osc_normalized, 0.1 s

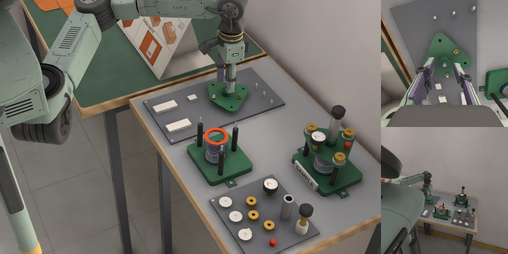R 747 25 63, 0 0 -100, -26 -97 0, 41. Base. Camera 64 -927 1005, 37 62 -69, 86 -50 1

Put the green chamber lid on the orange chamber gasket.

[0.000, 0.000, -0.043, 0.000, 0.000, 0.000, 0.32, 0.000, 0.000, 0.000]
